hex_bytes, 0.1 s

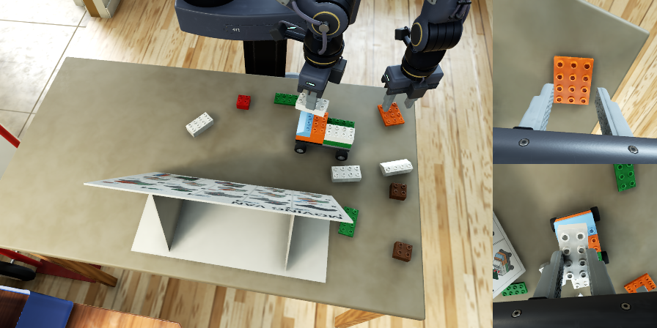R 108 608 472, 0 100 0, 40 0 92, 25. L 330 727 537, 0 100 0, 99 0 14, 46. Base. Camera 773, -5 88 47, 100 5 0

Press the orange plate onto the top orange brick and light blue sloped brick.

6F486C88A8067F9769DF780080080080080080095F800800800
